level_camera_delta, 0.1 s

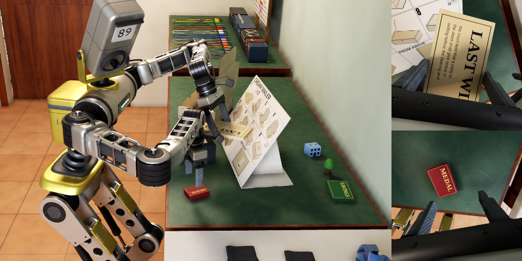R 14 819 1317, 3 100 1, 39 0 -92, 76. L 105 707 1470, 39 90 -19, -44 0 -90, 97. Base. Camera 915, 1 44 90, 100 -3 0

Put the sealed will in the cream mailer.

R511510534499490503500 L493478550501503502490 B500500500
